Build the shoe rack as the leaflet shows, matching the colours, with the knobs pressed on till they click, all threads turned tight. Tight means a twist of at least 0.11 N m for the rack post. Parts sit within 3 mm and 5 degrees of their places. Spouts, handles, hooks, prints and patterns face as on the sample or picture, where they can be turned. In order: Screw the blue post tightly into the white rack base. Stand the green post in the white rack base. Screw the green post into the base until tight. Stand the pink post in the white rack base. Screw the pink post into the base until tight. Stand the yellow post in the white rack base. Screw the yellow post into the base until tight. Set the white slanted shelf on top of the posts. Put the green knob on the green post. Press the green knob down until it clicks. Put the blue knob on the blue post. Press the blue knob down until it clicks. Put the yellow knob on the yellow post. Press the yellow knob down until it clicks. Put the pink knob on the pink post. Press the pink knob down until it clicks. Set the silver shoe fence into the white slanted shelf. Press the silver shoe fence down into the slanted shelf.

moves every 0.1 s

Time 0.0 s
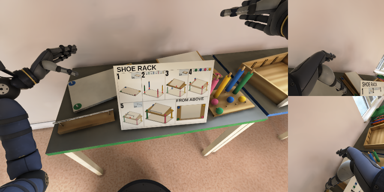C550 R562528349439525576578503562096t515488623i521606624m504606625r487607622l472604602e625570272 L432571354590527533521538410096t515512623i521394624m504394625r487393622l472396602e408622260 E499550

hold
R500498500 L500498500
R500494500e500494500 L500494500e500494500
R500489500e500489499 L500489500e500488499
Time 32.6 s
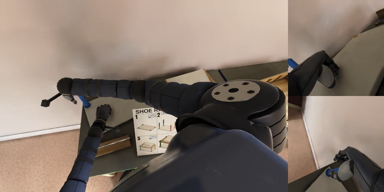C557 R399651343500600501424499565034t515522624i521571626m504571625r488571621l472575609e498600322 L444684344502586550497550414000t521456580i516448626m506457574r490460566l478462560e437626226 E460556

R524502514e525503514
R531503536
R534503543l498493501
R515504537r499492499l499498500
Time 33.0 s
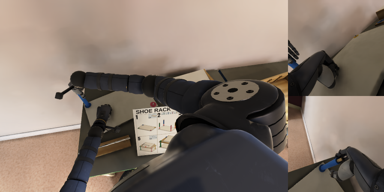C557 R409651355500600501424499565038t515523624i522577626m504574626r488572621l473574609e508601328 L445684344502586550497550414000t521456580i517449625m506457574r490460566l478462560e437626226 E460556

R488505528m500494499r500498500
R468502505m500498500
R467502481r500501500
R479501461
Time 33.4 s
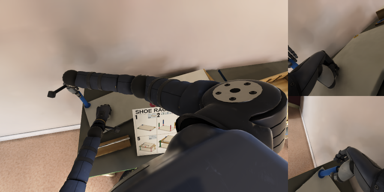C557 R399651352500600500424500565036t513520625i521571626m504571625r488571621l472574609e498597325 L444684344502586550497550414000t521456580i517449625m506457574r490460566l478462560e437626226 E460556

R493501453t505506500
R511502479t501501500e515510502
R524502515m500501500
R531503537
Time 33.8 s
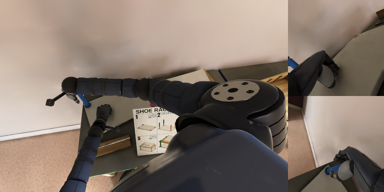C557 R404651347499600501423499564034t516522625i521571626m504571625r488579622l475578609e503601325 L445684344503586550497551414000t521456580i517449625m506457574r490460566l478462560e438626226 E460556

R534503543l497493501
R515504537m499496499r500493499l498498500
R488504528m500493499r500498500l499500500
R468502504m500498500
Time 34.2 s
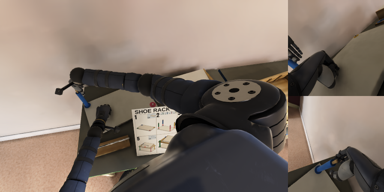C557 R404651359500600500424500565034t515522625i521571626m504571625r488571621l472574609e503599328 L444684344502586550497550414000t521456580i517450625m506457574r490460566l478462560e436626225 E460556

R467502482
R479501462
R494502454t504506500e501511491
R512502479t501502500 L498520494i499505498
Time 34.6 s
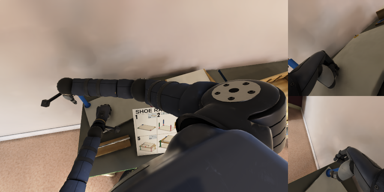C557 R399651343500600501424499565034t515522625i521571626m504571625r488571621l472575609e497600323 L444684344502586550497550414000t521456580i517450625m506457574r490460566l478462560e437626226 E460556

R524502514499500500500
R531503536
R533504542l498493501
R515505527r499492499l499497500 Li499505498
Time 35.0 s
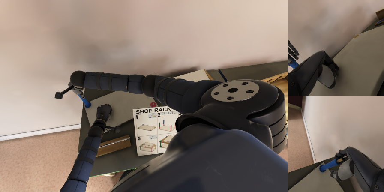C557 R409651354499600500424499565038t516523625i522578626m504574626r487572622l473574609e508601328 L445684344503586550497551414000t521456580i517450625m506457574r490460566l478462560e437626226 E460556

R488505507m500493498r500498500l499499500
R479502497i499493499m500499500
R487502499i500496499r500501500l500501500 Li499504498
Ri500499500
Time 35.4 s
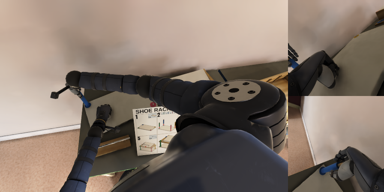C556 R404651354500600500424500565033t516523625i521570625m504571626r487572622l472574609e503599327 L445684344502586551497551414000t521456580i517449625m506457574r490460566l478462560e437626226 E460556

Ri500501500
hold
hold
hold
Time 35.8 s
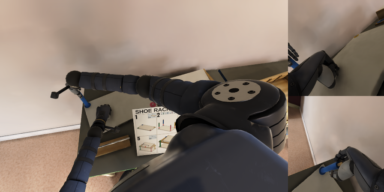C557 R404651354500600500424500565034t516523625i521571625m504571626r487572621l473574609e502599327 L444684344502586550497550414000t521456580i517449625m506457574r490460566l478462560e437626226 E460556

R497502502
hold
hold
hold
R488503503
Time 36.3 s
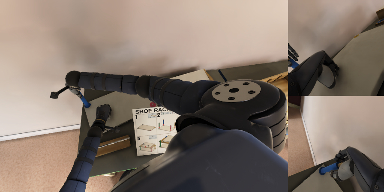C557 R403651354500600500424500565034t516523625i521571625m504571626r487572621l473574609e502599326 L444684344502586550497550414000t521456580i517449625m506457574r490460566l478462560e437626226 E460556

R478504500
R483503479
R497503463e505510494
R515502485 Li499504498
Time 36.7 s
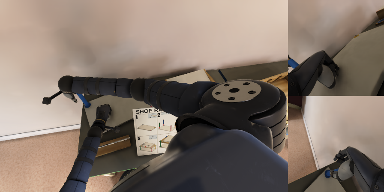C557 R398652345500600500424500565034t516523625i521571625m504571626r487572621l473574609e498600323 L444684344502586550497551414000t521456580i517449625m506457574r490460566l478462560e437626226 E460556

R527501520
R532503538
R529504541r499493499l498496500
R507504535m499493498l499499500
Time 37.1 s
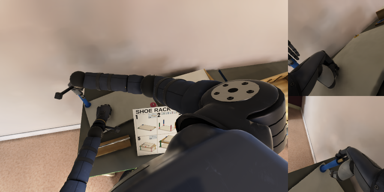C557 R408651354499600500423499564038t516523625i522577626m504574626r487573622l473574609e508601329 L445684344502586550497550414000t521456580i517449625m506457574r490460566l478462560e437626226 E460556

R483504527i498494500r500499500
R467501500i500498500
R469502477 Li500505498
R481501457e490505487
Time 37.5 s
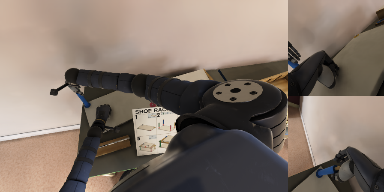C557 R401652358501600500424501565038t507518624i521571626m504571625r487572621l472574609e497597325 L444684344502586550497550414000t521456580i517449625m506457574r490460566l478462560e437626225 E460556

R493500452500499501500t512508500e504511492
R514503485500495500500t503503499
R528502521500489500500
R532503542499487499500t499499500
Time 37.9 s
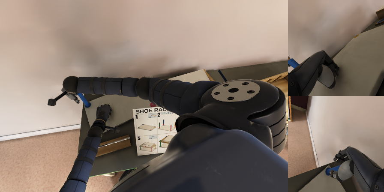C556 R403652347499600500418499557033t516523624i521571625m504571625r489573622l475578609e504600327 L445684344502586551497551414000t521456580i517448626m506457574r490460566l478462560e437626226 E460556

R528504548500488499500l497495501
R508503528500488499500r499494499l499498500 L497519495i500506497
R487503504500489499500r500499500
R482502494500493500500i499495499 Li500506497
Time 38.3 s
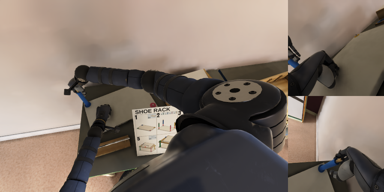C557 R405652356500600500409500541035t515522624i521573626m504571625r487571621l473573609e505597330 L444684344502586550497550414000t521456580i517449625m506457574r490460566l478462560e436626225 E460556

R490501497l500501500
hold
hold
R499502503i500501500 Li500506497
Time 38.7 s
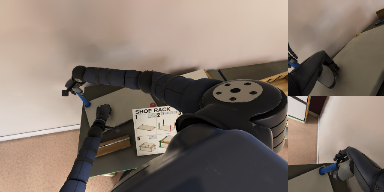C557 R404652355500600500408500539034t515522624i521571625m504571625r487572622l473574609e504597330 L444684344502586550497550414000t521456580i517449625m506457574r490460566l478462560e437626226 E460556

hold
R498501503t500505500i500496500m500495500r500495500l500495500
R500499505i500496500
R501499506i500496500m500495500r500495500l500495500
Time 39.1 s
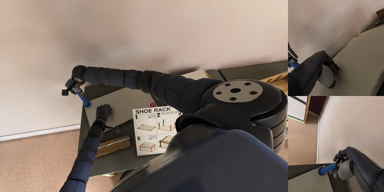C557 R404652355500600500408500539030t516524624i521569625m504568625r487569622l473571609e504596331 L444684344502586550497550414000t521456580i517449625m506457574r490460566l478462560e437626226 E460556

Rt499504500i500496500m500495500r500495500l500495500
Rt499504500i500496500m500495500r500495500l500495500
Rt500504500i500496500m500495500r500495500l500495500
Rt500499500i500496500m500495500r500495500l500495500
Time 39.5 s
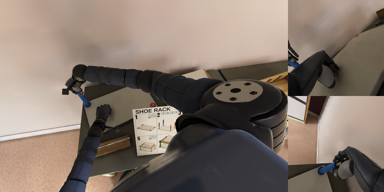C557 R404651356500600500408500539020t515528625i521564625m504562625r487562622l473564609e504596331 L444684344502586550497550414000t521456580i517449625m506457574r490460566l478462560e437626226 E460556

Ri500496500m500499500r500495500l500495500 Li500507497
Rt500508498i500498499m500498499l500496500
R500502502499502500500t502523493i499492497m500496498 L498520494
R500502502500505500500t503529490i499489496m500493497
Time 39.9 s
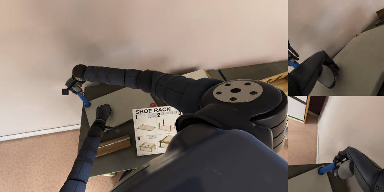C557 R404651356500600500408500540017t515530624i521562625m504561625r487557622l473559609e505596331 L444684344502586550497550414000t521456580i517449625m506457574r490460566l478462560e437626226 E460556

R499501502500507500500t503526491i499488496
R498501502500509499500t504528489i499486495m501491496
R498502503500511499500t505530487i499484494m501489495
R498502502500513500500t506534485i499482493
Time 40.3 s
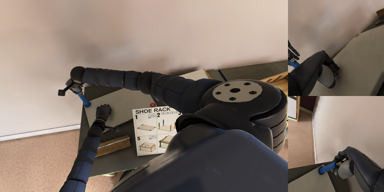C557 R404651356500600500414500552016t513531624i521562625m504562626r487557622l473559609e504597329 L444684344502586550497551414000t521456580i517449625m506457574r490460566l478462560e437626226 E460556

R499501502499515500500m501488495e496501497
R499501503499517500500t509533485
R499502503500517500500m501487494
R499501502500517500500
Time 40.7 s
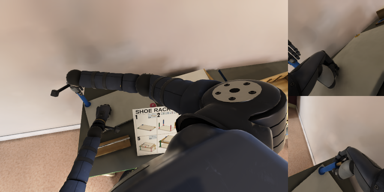C557 R404651356499600500429500571015t510532624i521562625m504562626r487557622l473559609e502598327 L444684344502586551497551414000t521456580i517449625m506457574r490460566l478462560e437626226 E460556

R499501502500517499500
R499501503500517499500t513533485
R499501503500517500500
R500501503500517500500t516533485m501486494
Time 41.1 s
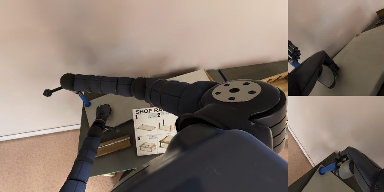C557 R404651356499600500449499586014t507533623i521560624m503563626r487557622l473559609e497599323 L444684344502586551497551414000t521456580i517449625m506457574r490460566l478462560e437626226 E460556

R500501502500517499500
R500501502500513499500t520533485i499486494m501485493
R500501502499507499500
Rt523533485m501484493
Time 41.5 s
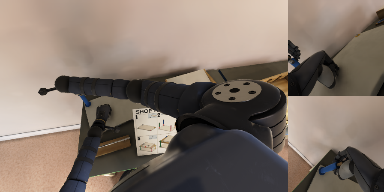C557 R404651356500600500465500594013t505533623i522559624m504564626r487557622l473559609e493598320 L444684344502586550497551414000t521456580i517449625m506457574r490460566l478462560e437626226 E460556

hold
Rt524533484
hold
R500501501500501500500
Le495497503
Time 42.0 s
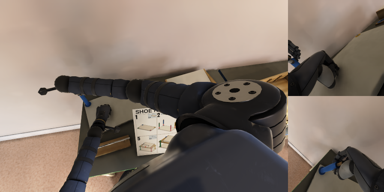C557 R404651356500600500465499594013t506534623i523559624m505564626r487557622l473559609e493598320 L444684344502586550497551414000t521456580i517450625m506457574r490460566l478462560e437626225 E460556

Ri497485494m499483492
R499501502
Li500506497e496499503
hold
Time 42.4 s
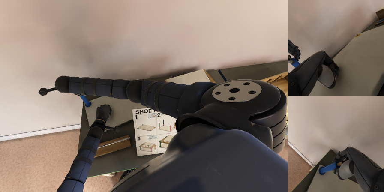C557 R404652356500600500465499594012t506534623i522560624m502563625r487557622l473559609e493599321 L444684344502586550497550414000t521456580i517449625m506457574r490460566l478462560e434626226 E460556

Rm503485494
Le498498503
hold
Rt523533484m501484492 Li500506497e497498503
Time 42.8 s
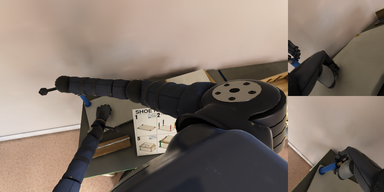C557 R404652356500600500465499594013t506534623i522560624m503564626r487557622l473559609e493599321 L444684344502587550497550414000t521456580i517449625m506457574r490460566l478462560e431625227 E460556

hold
L497520495496500501500e497498504
Le494496505
L497520496e493496506
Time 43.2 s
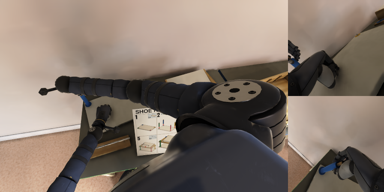C557 R404652356500600500465499594013t506534623i522560624m502563625r487557622l473559609e493599321 L444684344502587550496550413000t521456580i517449625m506457574r490460566l478462560e426623228 E460556

R498501502500500500500t516522492i498489496m502490496 L497516496e489494507
R498501502499496499500t504505499i499497499m500498499 L497507496i501506497e480489507
R499501502499492499500t500499500i500501500m500501500r500501500l500501500 L497496497497499500500i501507497e476487505
R499501502500491500500t500498500i500503500m500502500r500503500l500503500 L497486498498498499500
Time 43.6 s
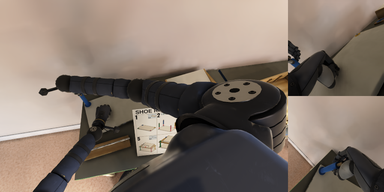C557 R404651355500600500458500591016t505531623i522560624m502563625r487557622l473559609e495598321 L444683342502588548497548412000t521456580i517454624m506457574r490460566l478462560e418618230 E460556

R500498500500492500500t501499499i500505500m500504500r500504500l500504500 L500479497499496496500i500503498
R501488500500495500500t503496500i500506501m500506500r500507500l500507500 L504480493500493492500i499497501
R501478500t507487501i500513501m501512500r500513500l500512501e503492509 L508486489500489490500
R501470500t509486501i499510501m501508500l500512500 L511492485501487489500i499495502
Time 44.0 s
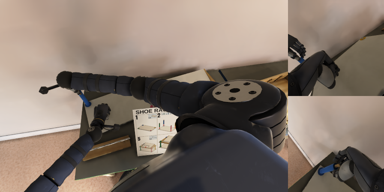C557 R404646356500600500451500587030t508525623i522568625m502571625r487566622l473568609e497597324 L446675339506588548511547412000t521457580i518455624m506457574r490460566l478462560e413617227 E460556

R503465500500501499500t506492501i499507500m502505500r500510500l500510500 L512497483503487488500i500498501e514516478
R507458500500503499500t503499500 L510504485504488488500
R514455500500505500500 L507509490504489491500
R527460502500506500500 L504514495503493495500i500499500
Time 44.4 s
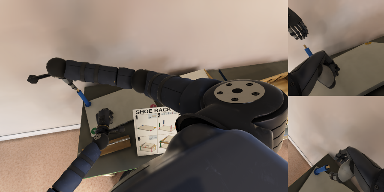C557 R406630356500600500454500589043t514517624i521575625m504576625r487575622l473577609e499593329 L450675334511584553533547418000t521456580i518453624m506457574r490460566l478462560e421624218 E460556

R539471502500506500500 L502515499501497497500
R548486502499507500500e536506515 L501509500
R552497503499507499500 Li500501500
R554503502499506499500 Li499500500
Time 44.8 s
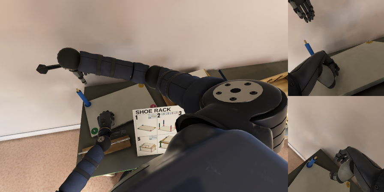C557 R427620356500600500464500593043t514518624i521575625m504576625r487576622l473577609e514595334 L450680333512583554539547420000t521456580i518452624m506457574r490460566l478462560e425625217 E460556

R554504502500506499500 Li500501500
R554504502500506499500
R554504502499506500500 Li500499500
R554504502499506500500e549502501
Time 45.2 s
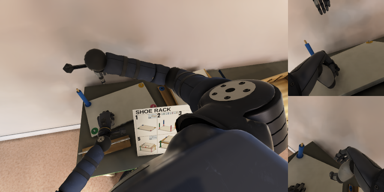C557 R451621357499600500473500596043t514518624i521575625m504576625r487576622l473577609e534600336 L450680333512583554538547420000t521456580i518453624m506457574r490460566l478462560e425625217 E460556

R554504502500506499500e549498500
R553504502500507499500e549496498
R553504502500507499500
R553503502500506499500 Li500498501
